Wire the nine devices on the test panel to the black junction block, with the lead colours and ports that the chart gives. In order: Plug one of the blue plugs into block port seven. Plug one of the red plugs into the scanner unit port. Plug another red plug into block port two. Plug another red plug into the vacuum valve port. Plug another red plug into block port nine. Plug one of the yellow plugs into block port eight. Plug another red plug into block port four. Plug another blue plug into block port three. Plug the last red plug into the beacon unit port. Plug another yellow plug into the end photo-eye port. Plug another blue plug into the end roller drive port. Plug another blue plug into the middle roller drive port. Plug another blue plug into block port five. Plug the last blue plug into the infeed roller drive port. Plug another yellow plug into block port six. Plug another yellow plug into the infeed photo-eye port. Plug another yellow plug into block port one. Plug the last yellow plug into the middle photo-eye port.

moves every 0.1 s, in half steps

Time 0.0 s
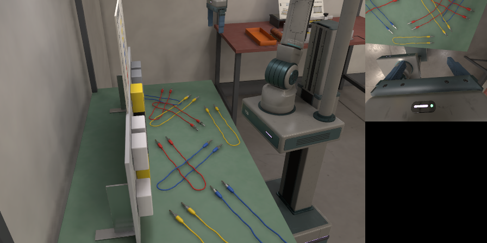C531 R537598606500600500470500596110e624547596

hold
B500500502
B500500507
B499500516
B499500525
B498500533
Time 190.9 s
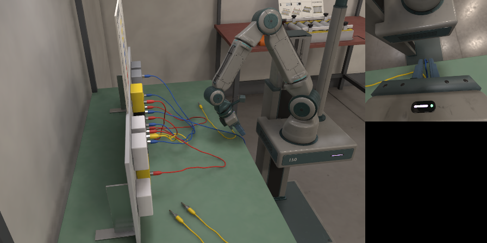C531 R565698546557582504508500400015e582582569

R513534493
R503522498
R503514500
R500508500
hold
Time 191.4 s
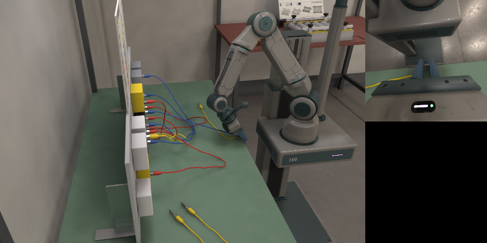C531 R567703545558582506510500401015e578585569

R497506500498500501484
hold
hold
hold
hold
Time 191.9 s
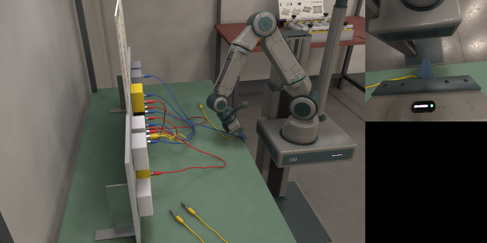C531 R567703545558581506510500401000e578585569

R496506498500500503500
hold
hold
hold
hold
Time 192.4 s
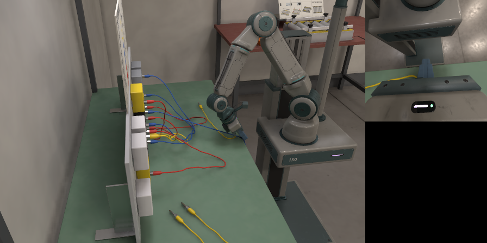C531 R567703545558581506511500401000e578585569

hold
hold
hold
hold
hold
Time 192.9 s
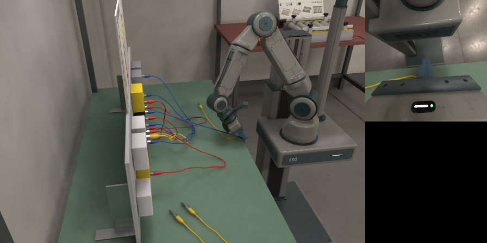C531 R567703545558581506511500401000e578585569

hold
hold
hold
hold
hold
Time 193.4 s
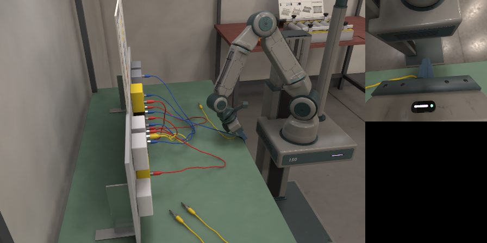C531 R567703545558581506511500401000e578585569

hold
hold
hold
hold
hold
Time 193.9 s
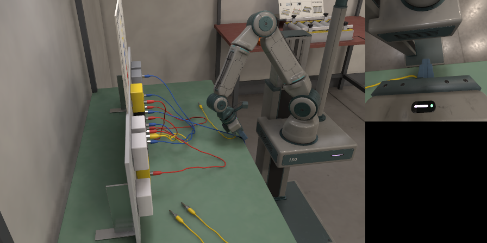C531 R567703545558581506511500401000e578585569

hold
hold
hold
hold
hold
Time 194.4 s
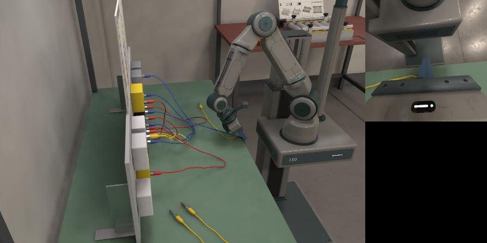C531 R567703545558581506511500401000e578585569

hold
hold
hold
hold
hold
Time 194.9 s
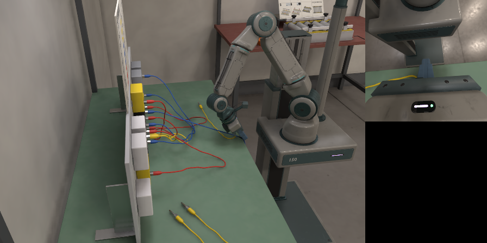C531 R567703545558581506511500401000e578585569

hold
hold
hold
hold
hold
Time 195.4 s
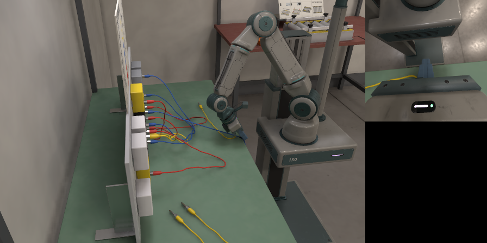C531 R567703545558581506511500401000e578585569

hold
hold
hold
hold
hold
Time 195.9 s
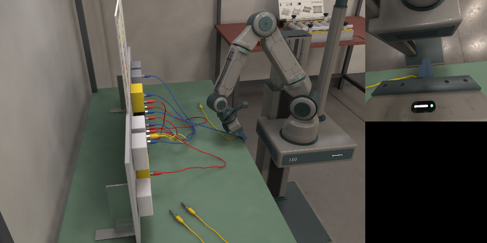C531 R567703545558581506511500401000e578585569

hold
hold
hold
hold
hold
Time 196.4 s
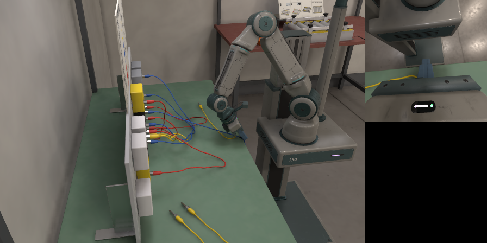C531 R567703545558581506511500401000e578585569

hold
hold
hold
hold
hold
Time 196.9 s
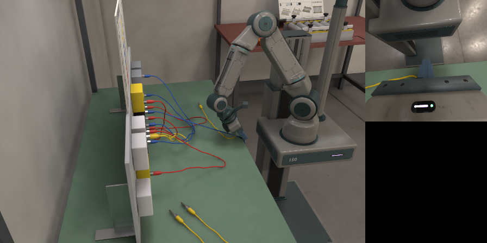C531 R567703545558581506511500401000e578585569

R493482497
R489458495
R489440495
R490434497
R489434498
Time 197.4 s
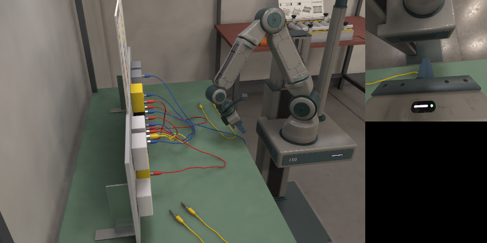C531 R564692545557582506511500401000e586579566

R488434497
R488432497
R489432495500502500500
R489434495
R489434495502502499500
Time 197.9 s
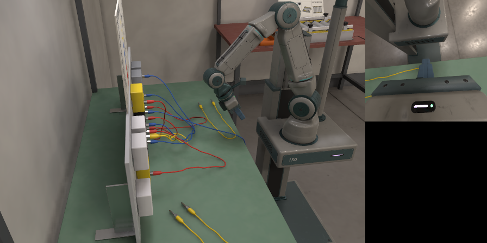C531 R562676544556583505510500400000e597574561

R489434495502502499500
R488434494500504500500
R488434494499506498500
R486434495e515496497
R487434492502506499500e512498499
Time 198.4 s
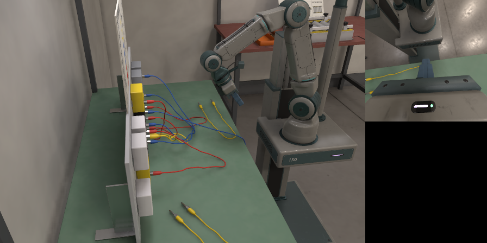C531 R558656542557582503507499400000e604572557

R486434491500508500500
R486436488500510500500
R484436485500512500500
R483436480500514500500
R482438476499518498500
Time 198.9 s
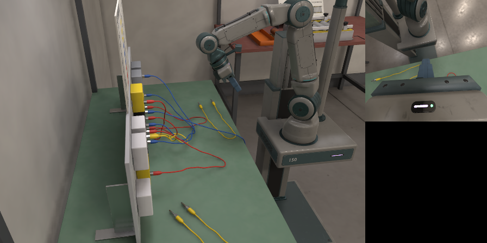C531 R554639539556583498497500400000e606571556

R482444468499526498500
R481452460500534500500
R483466453500538500500
R484482450499540498500
R485496449499542498500
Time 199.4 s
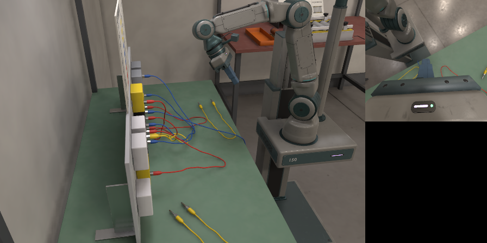C531 R549628528553582481468500405000e604572556

R488506449500542500500
R494514447500542500500
R494518447498540501500
R493518453498536501500
R495514459498532501500
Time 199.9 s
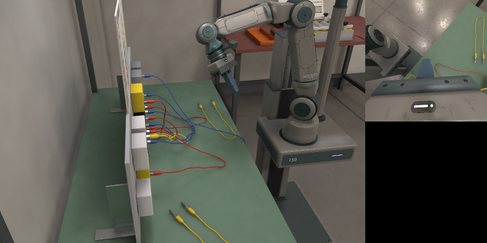C531 R547630516545582465438499421000e607571554

R497508475500520500500
hold
R500500500
hold
hold
hold
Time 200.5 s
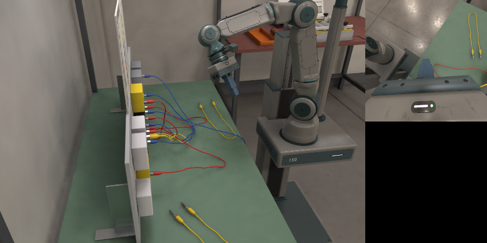C531 R546632512540582460429500429000e609570553

R501524514500494500532
R502550530500486500500
R502578548500474500500e469508525
R504594561500462500500
R505602568500452500500
